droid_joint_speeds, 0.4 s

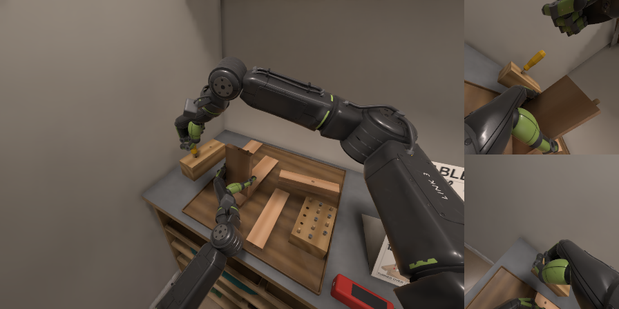R joints 97 26 -78 87 87 -69 14, 535 -9 219, -1 0 -100, 65 76 -1, 0, tips 35 65 102, 20 42 64, 5 40 64, -10 38 58, -22 38 55. L joints 20 -7 -50 90 122 43 -27, 542 -142 99, 64 -77 1, -77 -64 0, 86, tips 15 6 124, 21 -103 125, 4 -88 127, -12 -93 123, -28 -96 106. Torso joints 341. Base. Head -13 38. Camera 107 -20 523, 77 -17 -61, -22 -98 0

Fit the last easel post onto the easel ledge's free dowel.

[-0.03, 0.02, 0.01, -0.05, 0.00, 0.02, -0.05, 1.00, 0.000, 0.000, 0.000, 0.000, 0.000, 0.000, 0.000, 0.000, 0.000, 0.000, 0.000, 0.000, 0.000, 0.000, 0.000, 0.00, 0.00, 0.00, 0.00, 0.00, 0.00, 0.00, 0.26, 0.000, 0.000, 0.000, 0.000, 0.000, 0.000, 0.000, 0.000, 0.000, 0.000, 0.000, 0.000, 0.000, 0.000, 0.000, 0.001, 0.000, 0.000, 0.000, 0.00, 0.00]
